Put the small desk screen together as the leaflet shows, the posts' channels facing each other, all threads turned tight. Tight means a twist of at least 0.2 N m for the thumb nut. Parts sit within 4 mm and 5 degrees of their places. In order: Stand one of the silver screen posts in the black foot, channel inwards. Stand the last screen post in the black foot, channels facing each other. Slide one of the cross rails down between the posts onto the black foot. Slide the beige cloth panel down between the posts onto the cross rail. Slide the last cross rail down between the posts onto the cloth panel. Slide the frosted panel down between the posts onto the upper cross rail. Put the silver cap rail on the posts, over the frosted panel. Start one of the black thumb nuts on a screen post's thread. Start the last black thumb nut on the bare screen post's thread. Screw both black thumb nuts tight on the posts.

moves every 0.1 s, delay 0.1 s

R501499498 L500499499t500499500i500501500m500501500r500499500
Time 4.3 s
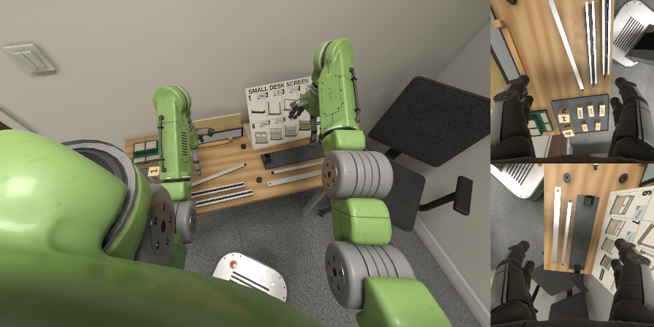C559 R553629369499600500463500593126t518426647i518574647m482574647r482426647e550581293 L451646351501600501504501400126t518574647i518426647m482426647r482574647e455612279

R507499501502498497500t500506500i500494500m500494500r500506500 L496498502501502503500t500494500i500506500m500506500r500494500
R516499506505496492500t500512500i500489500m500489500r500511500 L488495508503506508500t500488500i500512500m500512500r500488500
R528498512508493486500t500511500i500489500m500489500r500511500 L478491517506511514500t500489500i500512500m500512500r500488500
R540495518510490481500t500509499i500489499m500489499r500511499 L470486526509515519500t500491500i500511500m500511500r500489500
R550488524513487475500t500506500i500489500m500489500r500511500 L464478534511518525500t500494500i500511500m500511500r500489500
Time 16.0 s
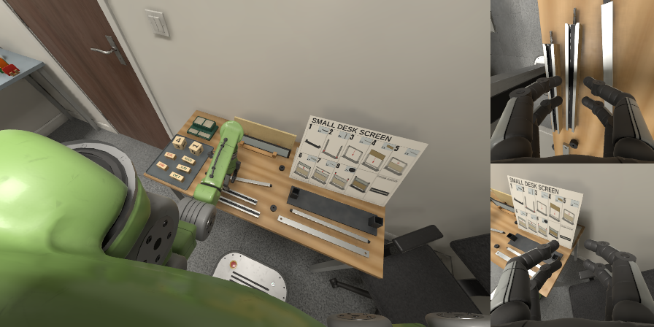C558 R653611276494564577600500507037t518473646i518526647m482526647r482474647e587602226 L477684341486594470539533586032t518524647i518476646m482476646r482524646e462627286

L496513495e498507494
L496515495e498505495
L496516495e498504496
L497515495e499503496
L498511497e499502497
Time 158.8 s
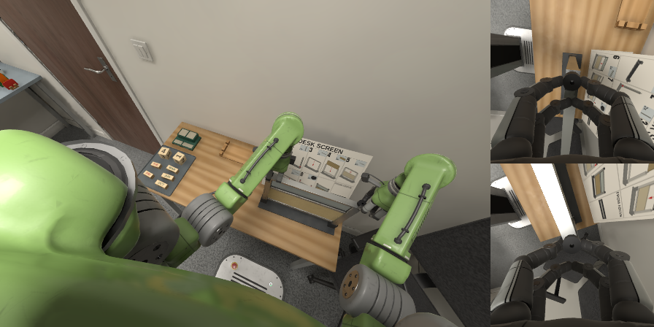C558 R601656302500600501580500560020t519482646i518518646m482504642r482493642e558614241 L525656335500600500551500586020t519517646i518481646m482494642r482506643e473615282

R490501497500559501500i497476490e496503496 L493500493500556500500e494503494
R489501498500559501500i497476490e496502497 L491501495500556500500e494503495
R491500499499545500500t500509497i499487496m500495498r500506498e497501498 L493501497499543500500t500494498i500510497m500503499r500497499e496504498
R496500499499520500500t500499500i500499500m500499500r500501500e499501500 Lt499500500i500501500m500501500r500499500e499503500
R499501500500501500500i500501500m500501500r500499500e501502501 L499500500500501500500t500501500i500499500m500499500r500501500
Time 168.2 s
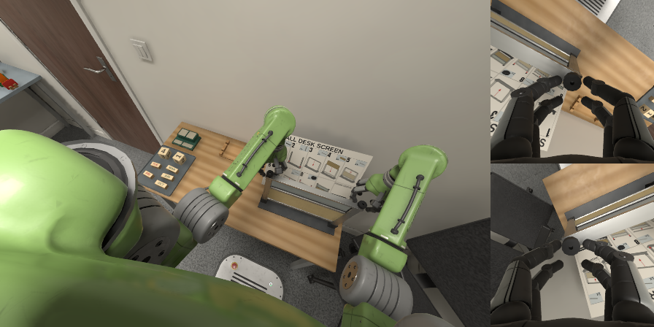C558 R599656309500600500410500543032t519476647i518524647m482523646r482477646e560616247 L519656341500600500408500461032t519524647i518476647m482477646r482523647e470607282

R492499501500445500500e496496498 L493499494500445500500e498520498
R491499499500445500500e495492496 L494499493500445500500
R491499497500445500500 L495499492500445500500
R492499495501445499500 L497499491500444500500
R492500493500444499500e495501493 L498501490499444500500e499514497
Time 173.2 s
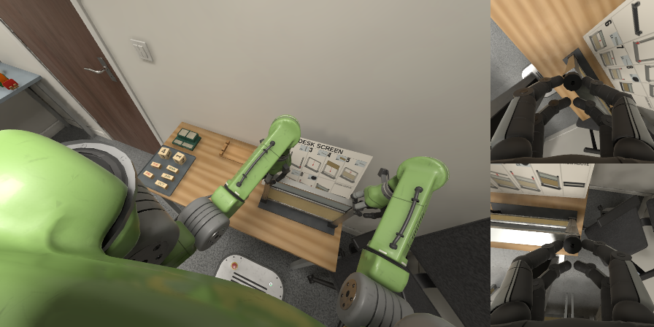C558 R598656301500600501600500494031t518477647i518523647m482512643r482488644e556613239 L524656334500600500574500567030t518524647i518477647m482488643r482512644e472614281

R508499502500444500500i500500499m500508503r500492502e504504505 L503499507501444500500m500491503r500508503e504496505
R507499504500444499500i500499500m500505502r500495502e503500505 L502499508501444500500r500505502e504501506
R505499505500445499500i500499500r500497501 L500499508500445500500i500501500m500497501e503498506
R504499506500445500500m500502500e504503505 L497499507500445500500r500502500e502497505
R503499507500444500500e506505510 L496499507500444500500m500499500
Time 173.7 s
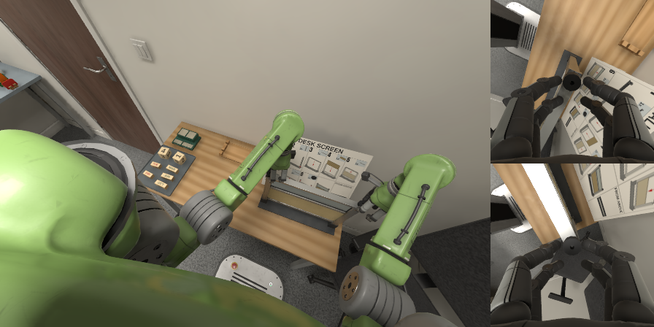C558 R602655303500600501555499584032t518476647i518524646m482522647r482478647e559613242 L525655338500600500478500597031t518523647i518476647m482478647r482522647e474611284

R501499507500445500500r500499500e505504509 L494499506500444500500
R499499507500445499500 L493500505500444500500
R497499507500444499500 L492500503501444500500
R495500507500444500500 L491500501501445500500
R494499506500445500500 L491499500500445499500
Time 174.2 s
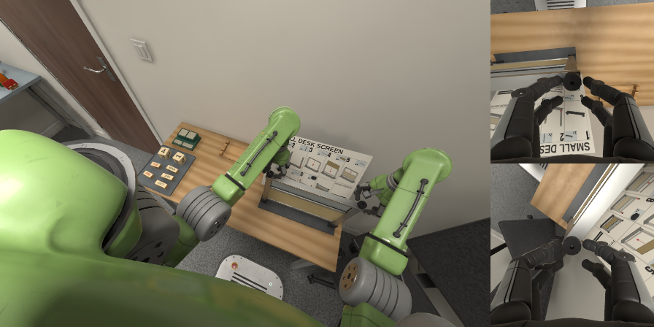C559 R602656308500600500445500584032t518476647i518524646m482523647r482477647e561617246 L522656341500600500402500518031t518523647i518477647m482477647r482523647e472606283

R493499505500445500500e497489500 L491499499500444499500e499523501
R492499504500444500500e496485498 L491499497500444500500e499524501
R491499501501444499500e496494498 L491499495500444500500e497510497
R491499500501444499500e496501498 L492499493500444500500e496503496
R491499498500445500500e497501498 L494500492500444500500e497503496
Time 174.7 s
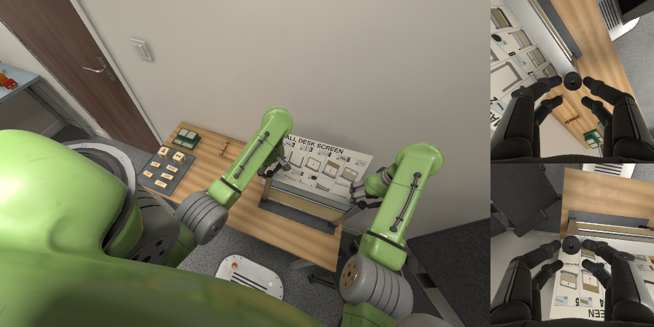C559 R598656310500600500400500505032t518476647i518524646m482523647r482477647e559614246 L518655340500600500428500431031t518523647i518477647m482477647r482523647e470612281

R491499496500445500500e497501497 L496500492500444500500e497502496
R492499495500445500500e496504496 L498499491500444500500
R493500494500444500500 L499499490500444500500
R495500492500444500500 L501500491500445500500
R496500491500444500500t500503500i500498500m500497500r500503500 L503500492500445500500t500496500i500504500m500503500r500497500
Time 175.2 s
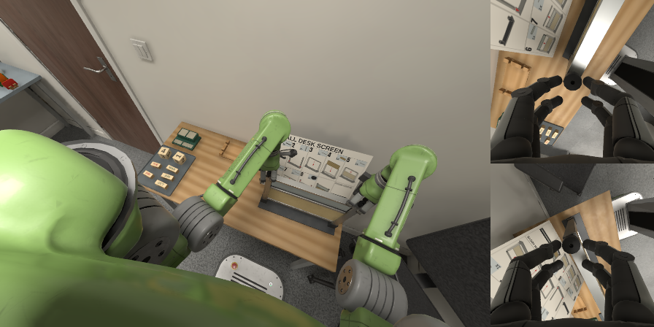C558 R594656308500600500446500416032t518476647i518524646m482523647r482477647e557617244 L517656336500600500525500403031t518523647i518477647m482477647r482523647e468609278

R498499491500445500500t500506500i500495500m500495500r500505500 L505499492500444499500t500494500i500506500m500505500r500495500
R499499492500449500500e497500494 L505499493500448499500t500494500i500506500m500505500r500495500e502513501
R500499495500468500500t500506500i500495500m500495500r500505500e498495496 L503500496500468500500t500499500i500502500m500505500r500495500e503514503
Rt500501500i500498500m500495500r500505500e499499498 L500500499500488500500t500498499i500504498m500502499r500498499e502506502
Rt500510496i500487495m500488495r500512495 Lt500489496i500517494m500513495r500487495
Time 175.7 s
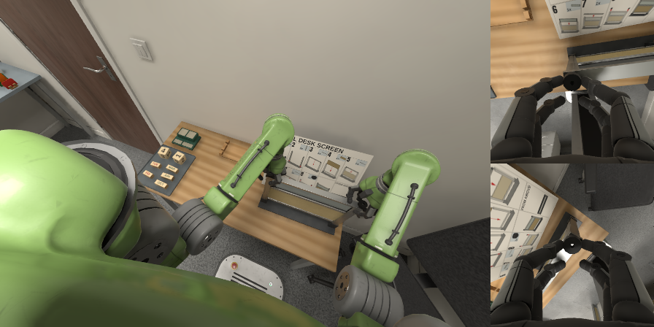C558 R594655304500600500524500403023t518481647i518520647m482518647r482482647e556617242 L519655333500600500587500451023t518520647i518480648m482482647r482518647e468612278

Rt500518492i500474489m500477489r500523489 Lt500480492i500527488m500523489r500476489
Rt500521490i500471486m500476487r500524487 L499499499t500477490i500531485m500526487r500474487
R499499499t500518492i500474488m500486493r500514493 Lt500479490i500528486m500516492r500484492
R499499499501501500500i500475489m500489495r500511495 L499499499500502500500t500482493i500526489m500511496r500490496
R499499500501509500500t500517493i500476490m500490496r500510496 L498499500500510500500t500483494i500524491m500508497r500492497
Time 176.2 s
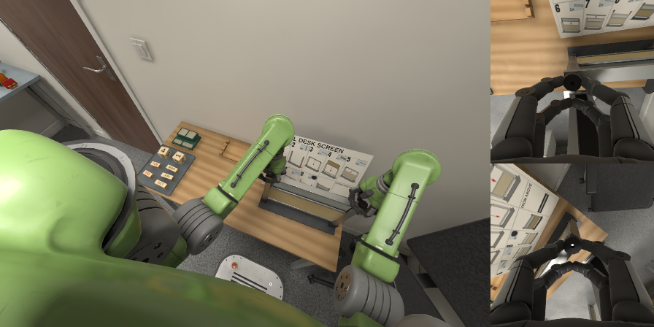C559 R594655304500600500524500403020t518483646i518519646m482506641r482495641e556618241 L519655333500600500587500451019t518517646i518482647m482495641r482505642e468612278

R499499502500521500500i500477490 L497499501500520500500t500484494i500522491m500507497r500493497
R499499504499536500500t500516494i500478491m500491496r500509496 L495499503500535500500t500485495i500521492m500506498r500494498
R500499507500548500500t500515494m500492496r500508496 L494499505500548500500t500487495i500518493m500503499r500496499
R502499507500553500500i500479492m500493497r500507497 L495499506500554500500t500489496i500516494m500501499r500498499
R503499506500555500500t500514494i500480492m500494497 L497500507500555500500t500490496i500514495m500500499r500500499
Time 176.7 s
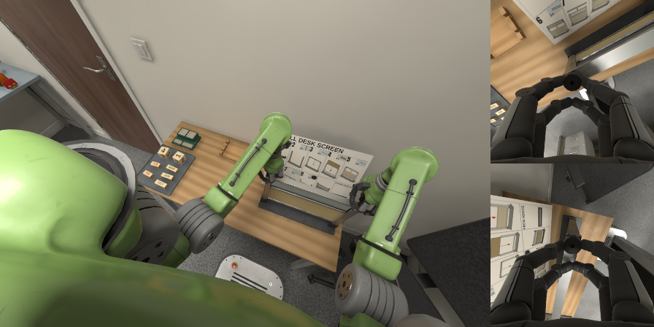C558 R594655307500600500464500407020t518483646i518519646m482506642r482494642e557613243 L517655335500600500544500410020t518518647i518482647m482494643r482507643e469615280

R504499505500555500500t500514495i500481493m500494498r500506498e503495506 L499499508500555500500t500491496i500513495m500499500r500501500e503500506
R506499504500555500500t501513495i500482493m500495498e504498506 L500499507500555500500t500491497i500512496m500499501r500502501e503496505
R507499503500555500500r500505498e504499506 L502500506500555500500t500490496i500513495m500500501r500500501e503497505
R507499501500555500500i500482494m500495498e504499505 L503499506500555499500t500488496i500515495m500503499r500497499e504498506
R507499499500554500500t500512496i500483494m500496498r500504498e503498503 L504499505500555499500e504498506
